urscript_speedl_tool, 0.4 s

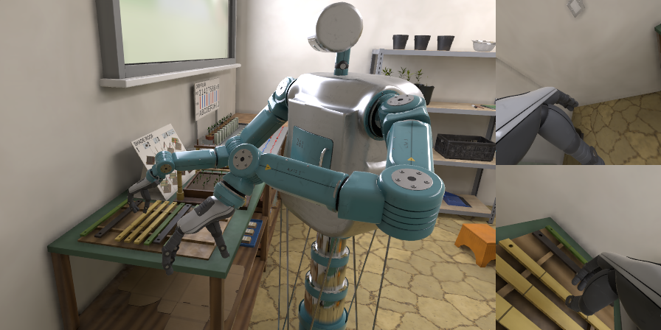R -399 594 1202, 0 100 0, -98 0 20, 21, tips 15 28 124, 21 65 125, 4 65 126. L -91 404 601, 0 100 0, 91 0 41, 96, tips 15 12 123, 21 -106 124, 4 -106 125. Base. Camera 1456, 1 32 95, 100 -3 0

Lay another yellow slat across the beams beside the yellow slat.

speedl(in_tool([-0.001, 0.003, 0.041, -0.01, -0.01, 0.00]), a=5) # right
rq_move(209) # right
set_thumb([0.002, 0.010, -0.001]) # right
set_index([0.000, -0.005, -0.001]) # right
set_middle([0.003, -0.005, -0.001]) # right
speedl(in_tool([0.000, 0.000, 0.000, 0.00, 0.00, 0.00]), a=5) # left
rq_move(0) # left
set_thumb([0.000, 0.000, 0.000]) # left
set_index([0.000, 0.000, 0.000]) # left
set_middle([0.000, 0.000, 0.000]) # left
set_base([0.000, 0.000, 0.000])
